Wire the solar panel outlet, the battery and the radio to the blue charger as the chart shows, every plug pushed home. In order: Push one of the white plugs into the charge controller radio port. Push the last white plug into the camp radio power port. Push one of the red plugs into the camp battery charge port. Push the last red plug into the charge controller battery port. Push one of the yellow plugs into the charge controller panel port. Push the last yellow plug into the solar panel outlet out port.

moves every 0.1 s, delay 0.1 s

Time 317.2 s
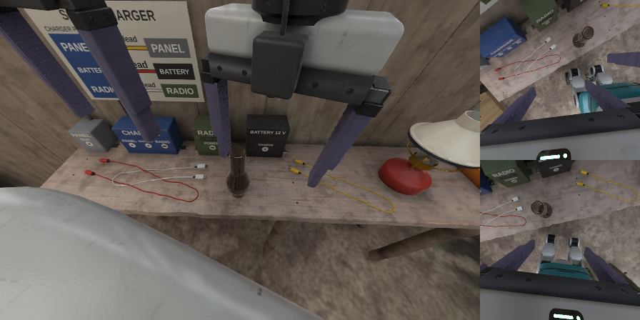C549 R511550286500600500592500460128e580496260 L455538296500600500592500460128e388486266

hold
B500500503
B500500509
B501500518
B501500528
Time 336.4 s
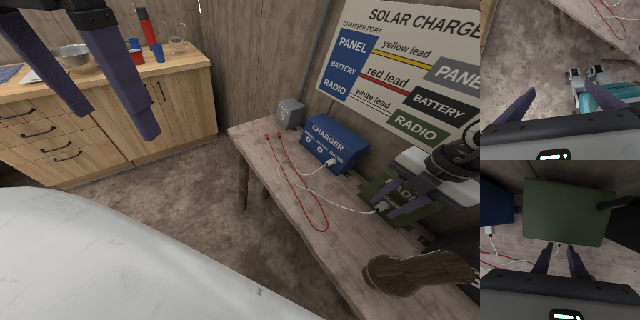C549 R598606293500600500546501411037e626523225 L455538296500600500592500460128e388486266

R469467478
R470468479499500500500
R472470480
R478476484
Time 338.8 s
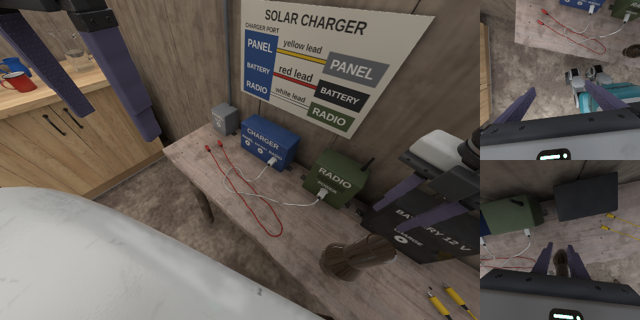C549 R578584279500600500546500411037e625512220 L455538296500600500592500460128e388486266

B498500452
R501500499 B498500443
L501500500 B498500436
B497500431
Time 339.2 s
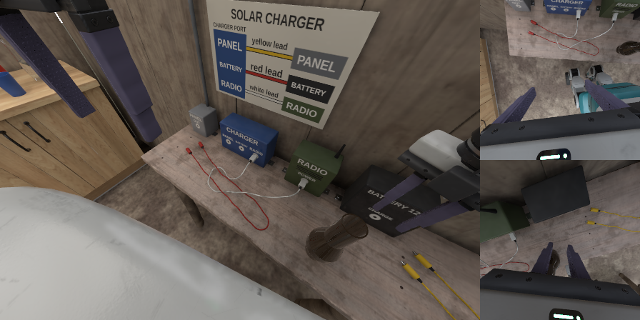C549 R578584278500600500546500411037e625512220 L455539296500600500592500460128e388486266

B496500427
B496501424
B496501422
B497500423
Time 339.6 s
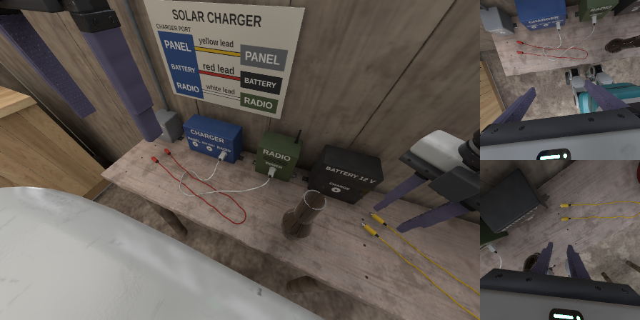C549 R578584278500600500546500411037e625512220 L455539297500600500592500460128e388486266

B497500425
B497500428
B496500432
B497500439
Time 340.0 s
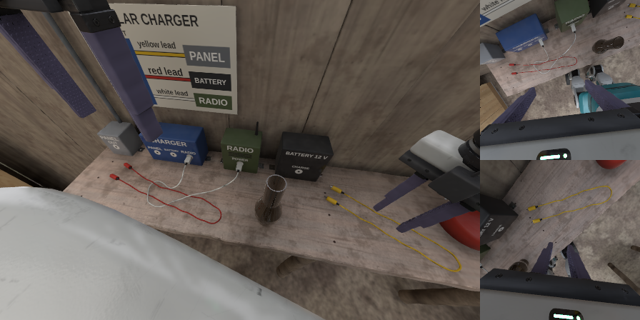C549 R578584278500600500546500411037e625512220 L455539297500600500592500460128e388486266

B497500447
B498500455
B498500464
L499500500 B499500475
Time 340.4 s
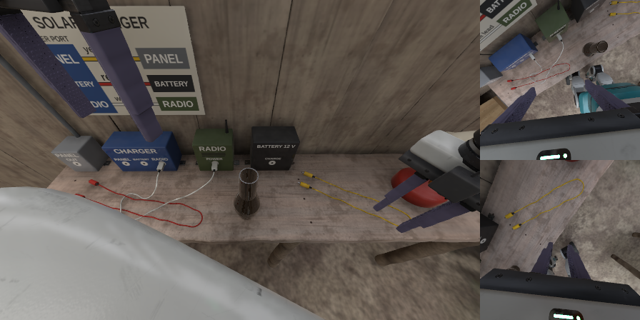C549 R578584278500600500546500411037e625512220 L455539297500600500592500460128e388486266

R499500501 B500500486
L499500500
hold
hold
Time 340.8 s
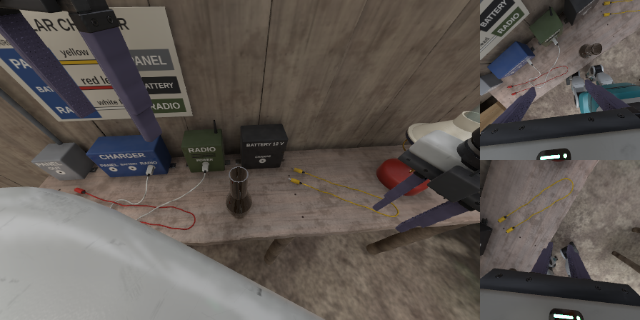C549 R578584279500600500546500411037e625512220 L455539296500600500592500460128e388486266

hold
hold
L489509502500497500460
L477520505500493500460
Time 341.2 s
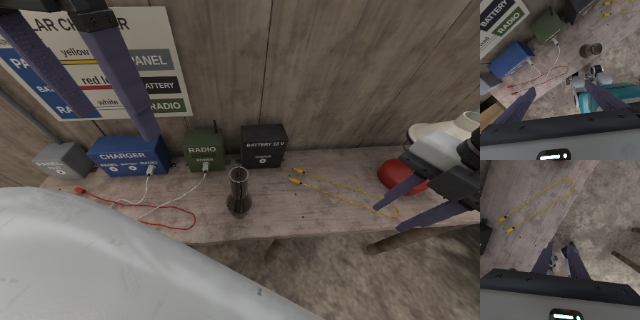C549 R578584279500600500546500411037e624512220 L454539297500600500592500461128e388486266

L464529508500486500460
L458534509500480500500
L463531508500481501460e474554503
L470525507500484501460e484539496
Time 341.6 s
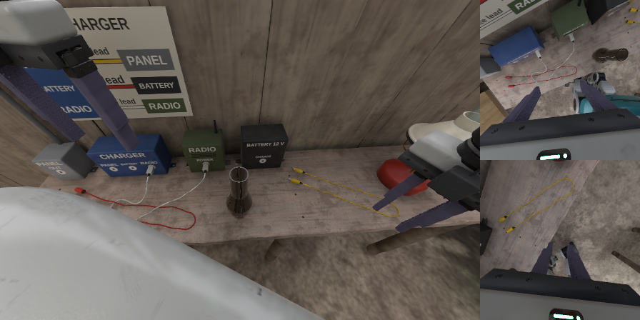C549 R578584279500600500546500411037e625512220 L439552300502600499599498483092e376505267

L473522506501485502460e489516479
L470524506500484502469e494491457
L463529507500480501500e501476444
L459532508501477501500e503482450
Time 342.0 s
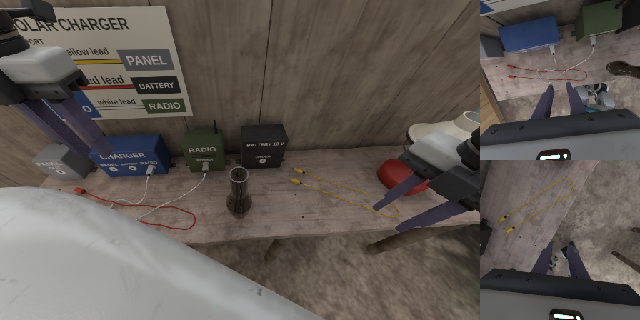C549 R578584279500600500546500411037e625512220 L426563303501600499600499508033e371513258

L456535510501476501500e504489463
L453537511501475501500e504494474
L452537511501473501500
L453537511501473501500
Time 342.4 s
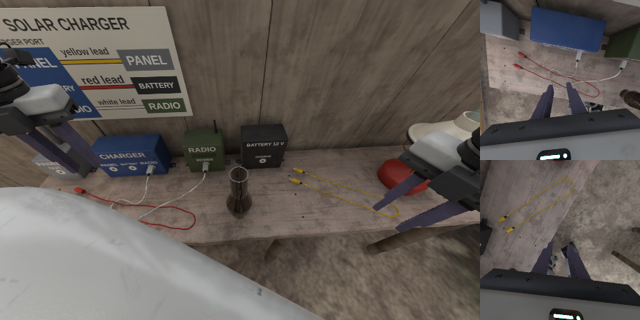C549 R578584279500600500546500411037e625512220 L407579307501600499590500544033e372508241

L453538511500473501500
L453539511500473501500
L453539511501474501500
L453538511501474501500
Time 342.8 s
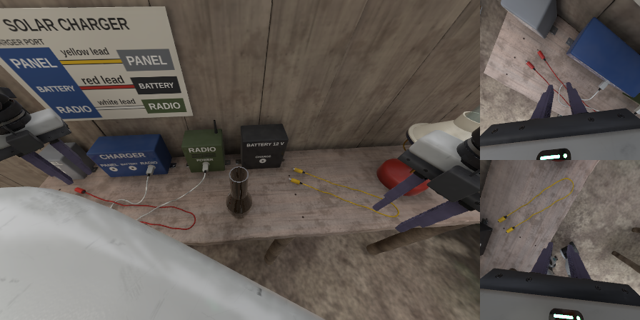C549 R578584279500600500546500411037e625512220 L386596311501600499565500576033e372508240

L453538511501474501500
L458536510501476501500
L471531507500482501500
L484524504500489501500
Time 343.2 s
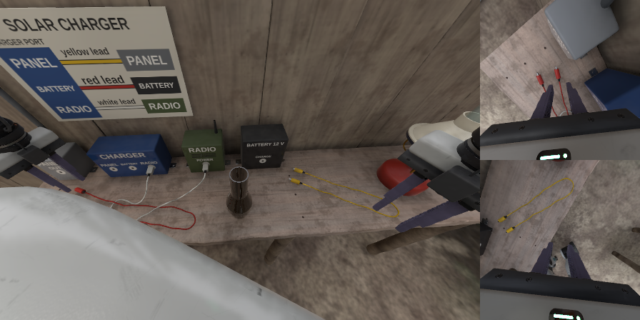C549 R578584279500600500546500411037e625512220 L368612315501600499534500594033e370511247

L494512503501495501500
L498503501501498501500
hold
hold
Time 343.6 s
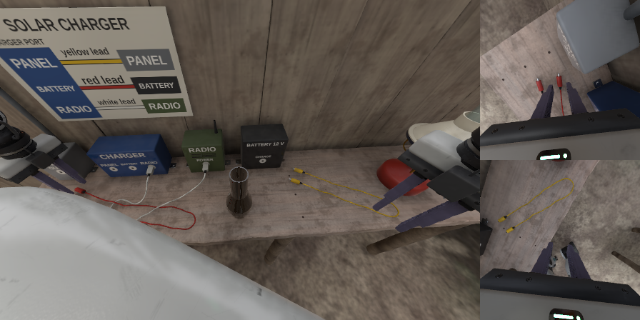C549 R578584279500600500546500411037e625512220 L365617316500600500527500596033e370513250

L498507501500501500500
L496514501
L497517501
L498516501
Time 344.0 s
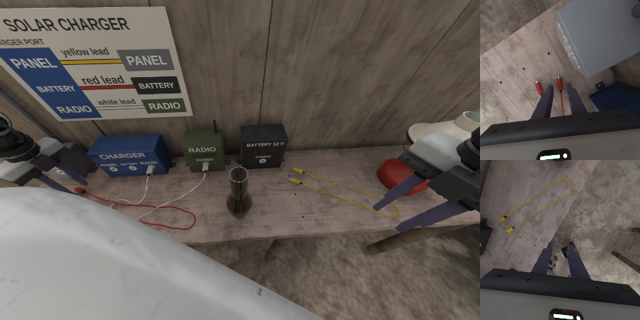C549 R578584279500600500546500411037e625512220 L364621316500600500528500596033e369514252

L500510499
L500503500
hold
L500500500500500500467
L500500500
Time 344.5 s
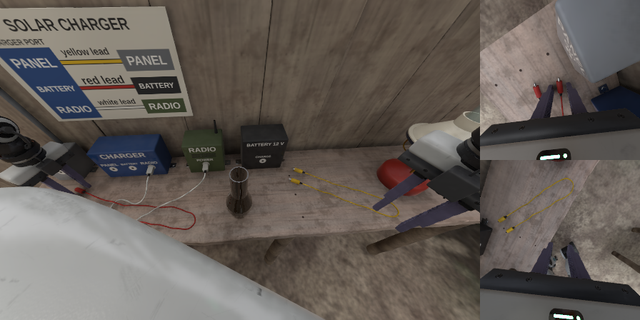C549 R578584279500600500546500411037e625512220 L364625316500600500528500596033e369516254

hold
hold
hold
hold
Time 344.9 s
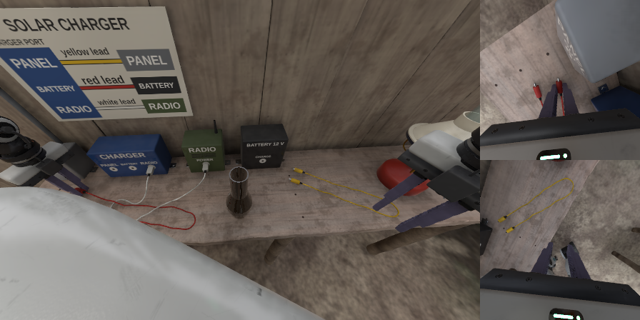C549 R578584279500600500546500411037e625512220 L364625316500600500528500596013e369516254

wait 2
L509489500500505500500
L520478501500511500500e501495490
L533475502500518500500e501495491
L545478503500522500500e501496496
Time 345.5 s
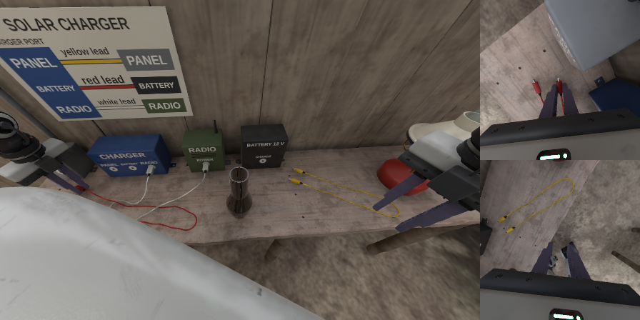C549 R578584279500600500546500411037e625512220 L368620316500600500536500593013e370514251

L551482503500524500500e500500501
L553485503500524500500e499504506
L553487503500524499500e499507512
L553489503499524499500e499509518
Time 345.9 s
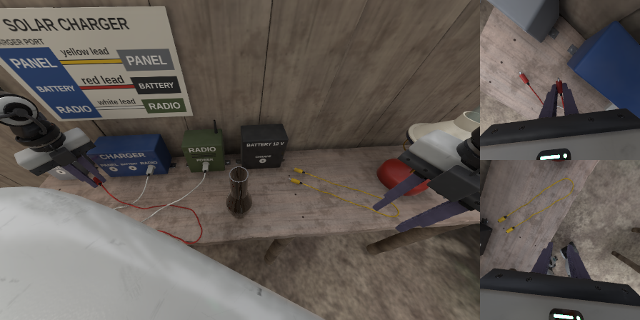C549 R578584279500600500546500411037e625512220 L389612318499600501566500575013e370514251

L554490504499523499500
L554491504500523500500
L554492504500523500500
L554493504500523499500
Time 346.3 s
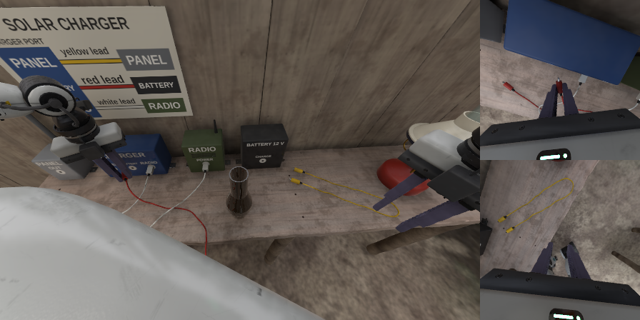C549 R578584279500600500546500411037e625512220 L413607319499600500588501547013e369520262

L554493505500523499500
L554493505500523499500
L554493505500522500500
L554493506500522500500e534543552
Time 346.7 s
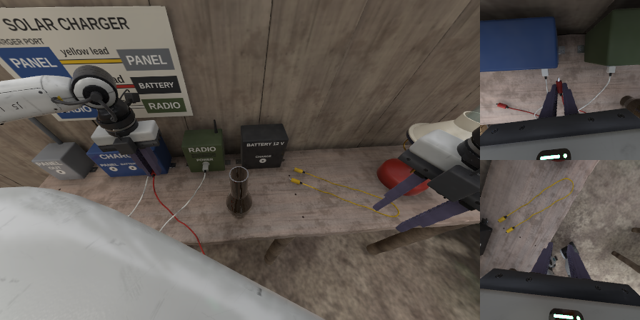C549 R578584279500600500546500411037e625512220 L437603321500600500599500513013e374535281

L554492507500522500500e541536550
L554493507500521500500e546527546
L555493507500520500500e548513542
L555493507500520499500e546499536
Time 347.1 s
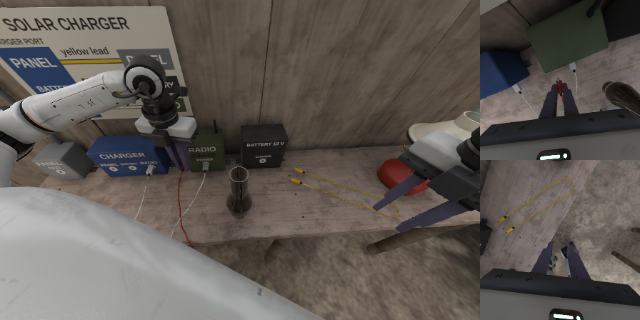C549 R578584279500600500546500411037e625512220 L461600324499600500598500480013e391551303

L554492507501518499500e547487532
L554492507501516499500e545483527
L554492506500513499500e548480523
L554493506500509499500e547484518
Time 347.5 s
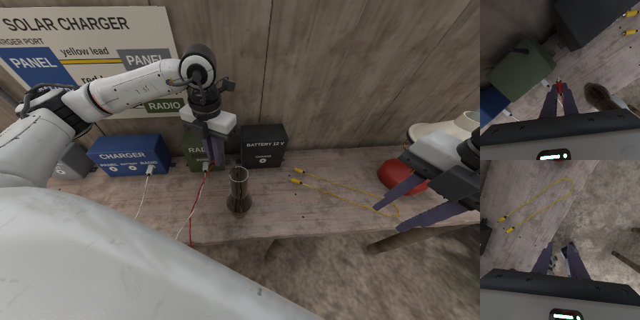C549 R578584279500600500546500411037e625512220 L485597327499600500589501454013e413548318

L554494505501502499500e551489514
L553497503501495499500
L548507500500483499500
L540518497500473499500
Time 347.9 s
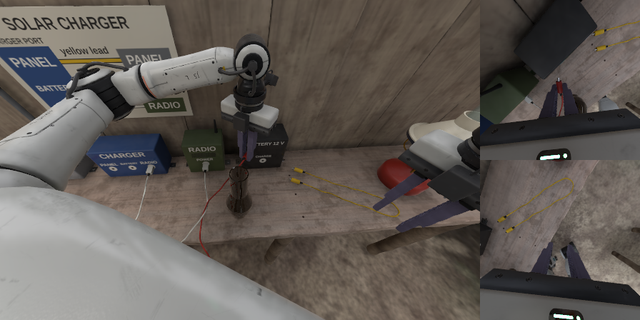C549 R578584279500600500546500411037e624512220 L508594329499600500587501450013e436542324

L527530495500468499500
L515537496501467498500
L507535502500475498500
L502528507500484499500
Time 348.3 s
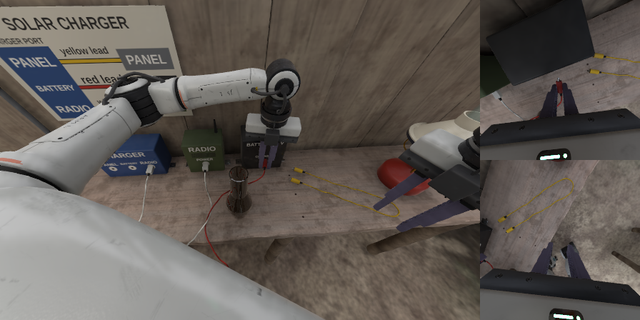C549 R578584279500600500546500411037e624512220 L521606328499600500600501493013e447547324

L500516506500492500500
L500505502
hold
hold
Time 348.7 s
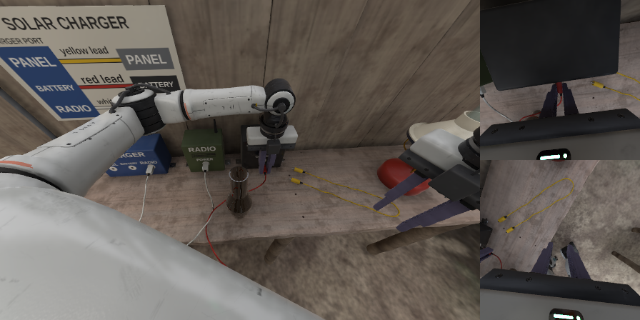C549 R578584279500600500546500411037e625512220 L521614330500600500600500507013e447551324

L500500501
L500500504
L501500507
L501500508
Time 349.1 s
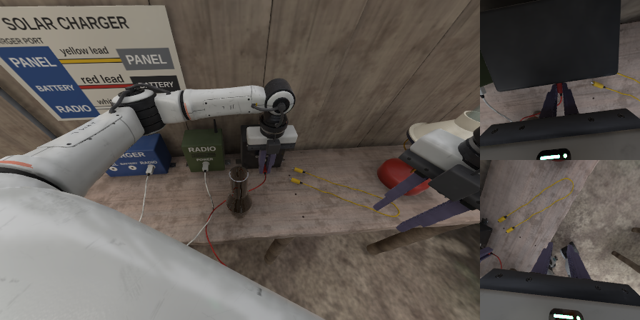C549 R578584279500600500546500411037e625512220 L521614331500600500600500507013e447551324

L501500507
L500499507
L500499508
L499500509
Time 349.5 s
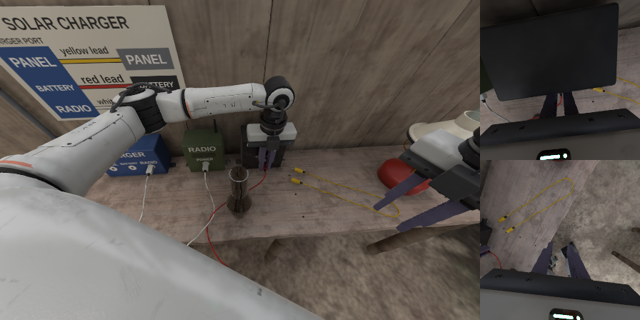C549 R578584279500600500546500411037e625512220 L522614334500600500600500507013e448551324

L499500512
L499499513
L500499513
L500499513
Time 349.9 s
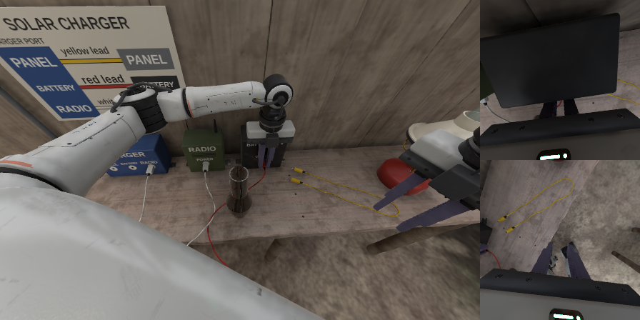C549 R578583279500600500546500411037e625512220 L521614336500600497600501507013e448551324

L500499508
L500499503
L500499498
L500499497
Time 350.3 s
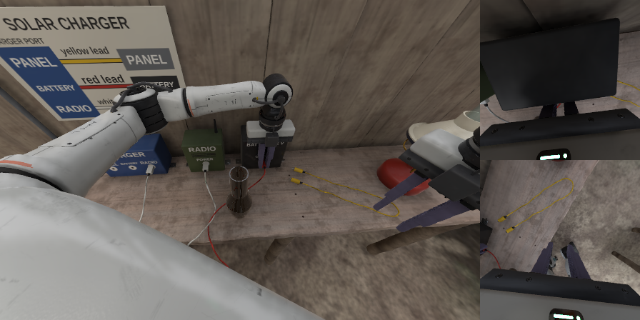C549 R578584279500600500546500411037e625512220 L521614337500600499600501507013e448551324

hold
hold
L500498497500500500519
hold
hold
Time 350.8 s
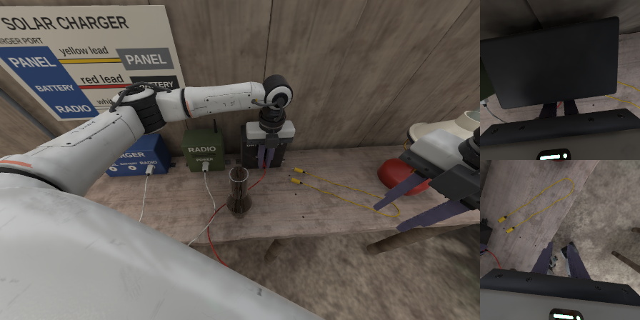C549 R578584279500600500546500411037e624512220 L521614336500600501600500507013e447551323

hold
hold
hold
L497495498499498500500
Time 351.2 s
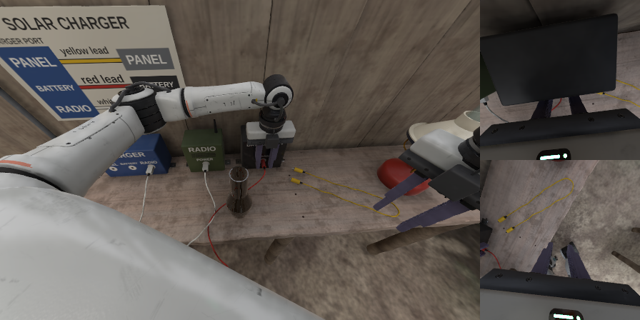C549 R578584279500600500546500411037e625512220 L521614336500600500600500507032e447550324

L491485494499496500500
L477481490500492500500
L460485487500488500500
L448491485500486500500
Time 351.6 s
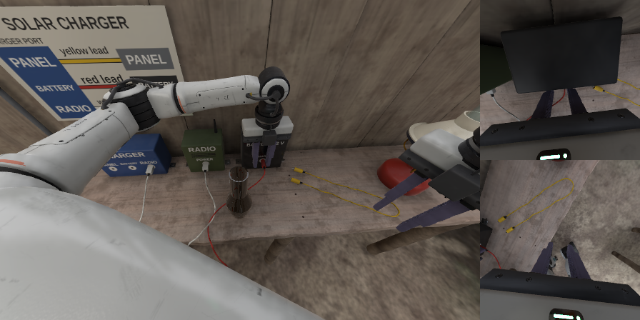C549 R578584279500600500546500411037e624512220 L516608333500600500599500514032e442549324

L443496483499485500500
L442498483499485501500
L443498484499486501500
L443499484499486501500
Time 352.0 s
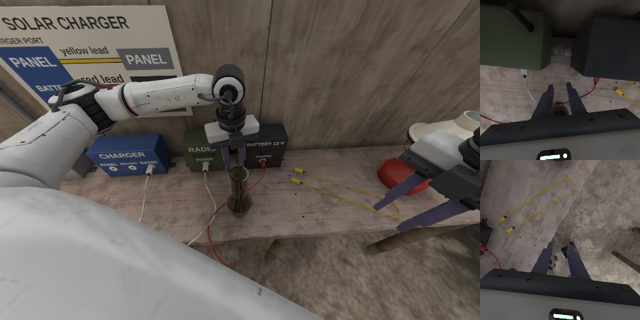C549 R578584279500600500546500411037e625512220 L493605326501600501594499535032e418548320

L442499484499486501500
L442499483499486501500
L442499483499486501500
L442499483499485500500
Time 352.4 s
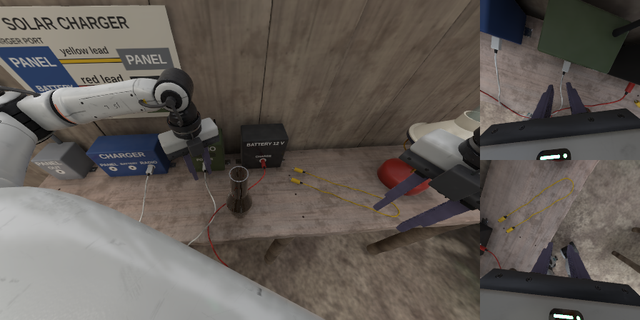C549 R578584279500600500546500411037e625512220 L468605319500600501584499554032e394545306

L442499484499485500500
L443500483499486501500
L444502482499486501500
L445504481499486501500
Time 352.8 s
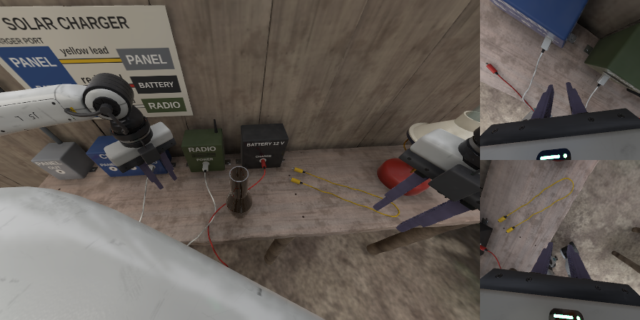C549 R578584279500600500546500411037e625512220 L443604312501600501570499571032e374536281

L445506480500485501500
L445507478500485500500e495477430
L447508475499486500500e500482431
L450511472499486501500e506484438
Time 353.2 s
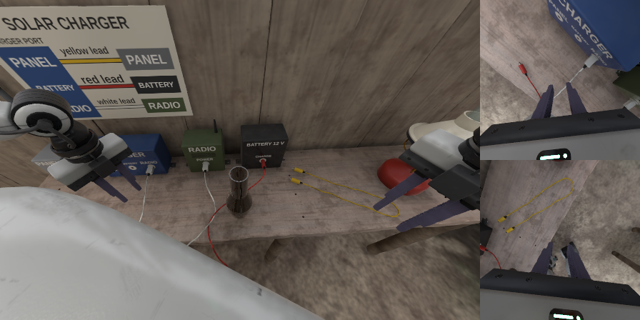C549 R578584279500600500546500411037e625512220 L418607303501600500552499585032e367525250

L454514470500486501500e512486445
L463517474500488501500e511490458
L476519482500491501500
L489515490499495500500
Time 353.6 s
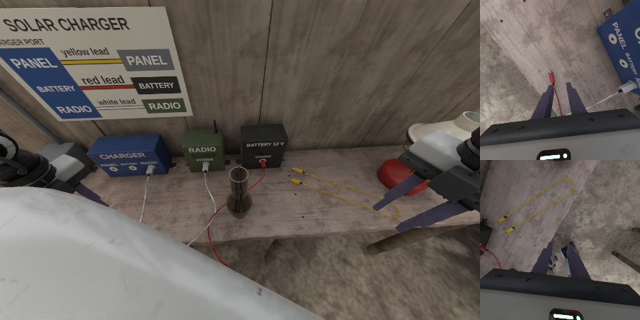C549 R578584279500600500546500411037e625512220 L399613291500600500534499594032e371520226

L496507496
hold
L500500500500500501500
hold
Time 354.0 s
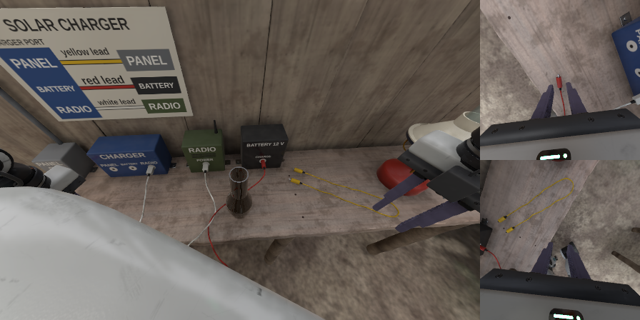C549 R578584279500600500546500411037e625512220 L396617288501600500530500595032e372519224

hold
L499507500
L498514500
L498517500
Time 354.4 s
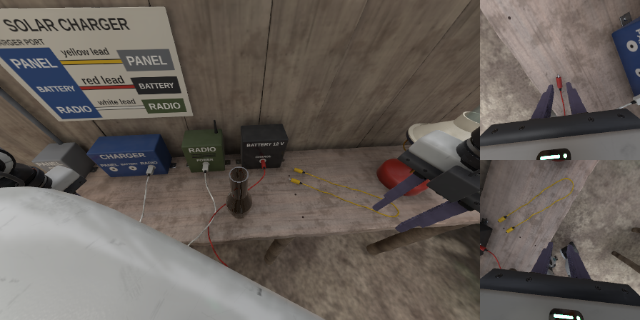C549 R578584279500600500546500411037e625512220 L395619288500600500530500595032e372519225

L499516500
L500510500
hold
hold
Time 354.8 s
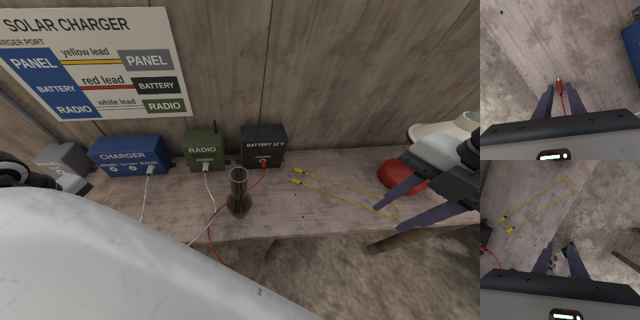C549 R578584279500600500546500411037e625512220 L395625288500600500530500595032e370520228

L500499500500500500467
hold
hold
hold
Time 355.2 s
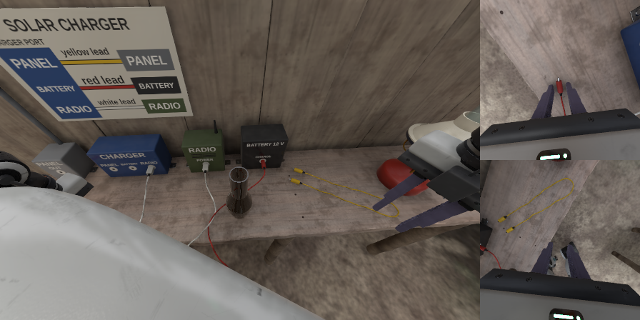C549 R578584279500600500546500411037e625512220 L395625288500600500530500595021e370520228

hold
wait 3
L501490504500506500500e500501496
L504480510500514500500
L507479518500523500500
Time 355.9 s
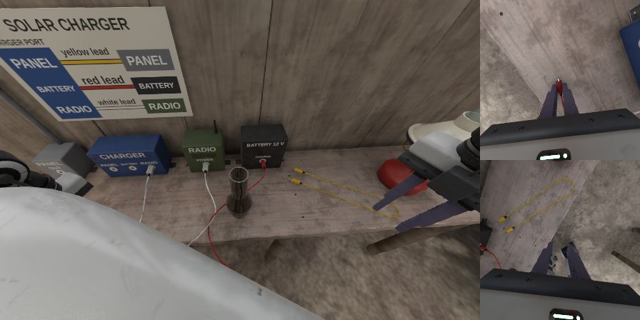C549 R578584279500600500546500411037e625512220 L395623288500600500534500594014e371520227

L510484525500529500500
L511487529500531500500e493508527
L512489529500532500500e494509530
L512493530500532500500e494510531
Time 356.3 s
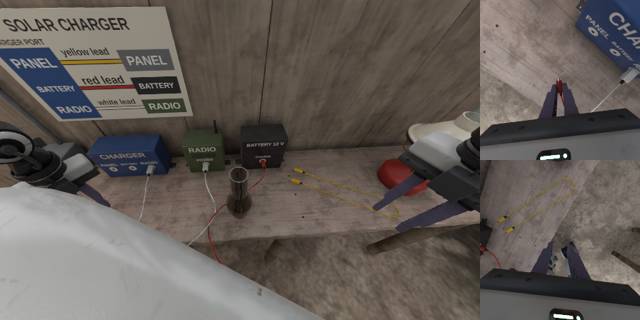C549 R578584279500600500546500411037e625512220 L399615298500600500568500573014e369522235

L512497531500531500500
L512497531501531500500
L511497529501530500500
L508501527501524500500
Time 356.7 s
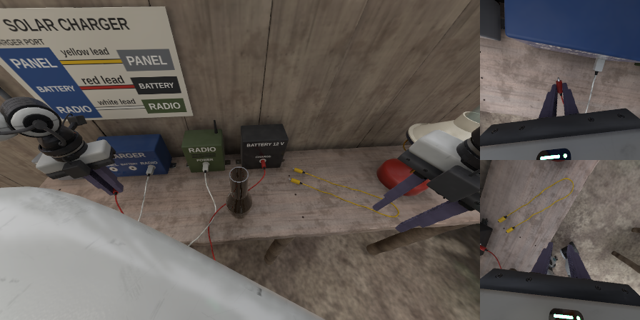C549 R578584279500600500546500411037e625512220 L404613312500600500594500533014e367526250

L505506523500516500500
L502505514500508500500
hold
hold
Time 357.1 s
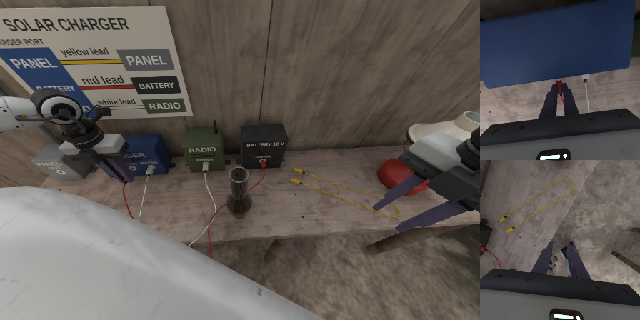C549 R578584279500600500546500411037e625512220 L407614321500600499600500507014e368529260

hold
L500500501
L500500504
L501500507
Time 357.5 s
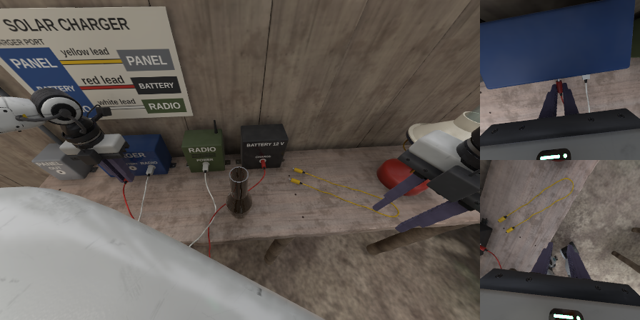C549 R578584279500600500546500411037e625512220 L407614322500600500600500507014e368529260

L501500507
L500500507
L499500507
L499500508
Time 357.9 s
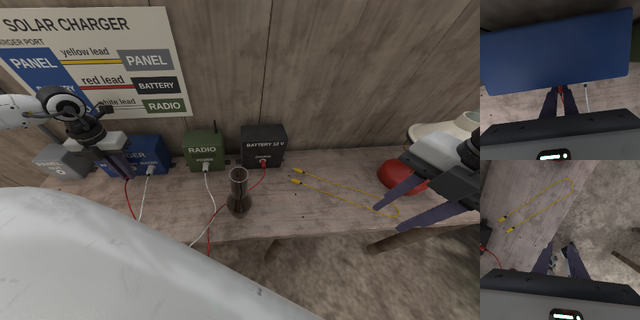C549 R578584279500600500546500411037e625512220 L407614325500600500600500507014e368530263

L500499509
L499500511
L499500513
L499500514
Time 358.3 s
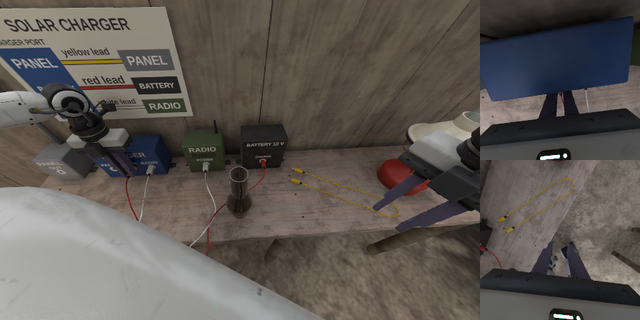C549 R578584279500600500546500411037e625512220 L407614327500600498600500507014e368531266

hold
hold
L500500504
L500500499
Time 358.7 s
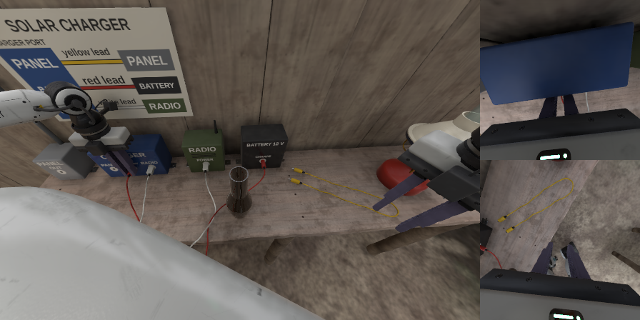C549 R578584279500600500546500411037e625512221 L407614328500600497600500507014e369531268

L501500498
L501499498
L501499498500500500500
hold
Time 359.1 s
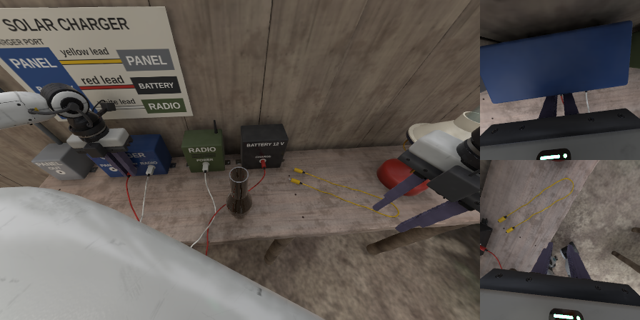C549 R578584279500600500546500411037e625512220 L407614327500600500600500507014e368530265

L501499498500500500519
hold
hold
hold
hold
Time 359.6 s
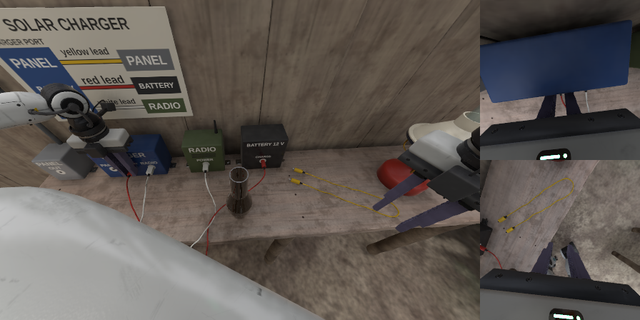C549 R578584279500600500546500411037e625512220 L407614327500600500600500508030e368530265

hold
L501498499
L506488497500498500500
L515478494500495500500
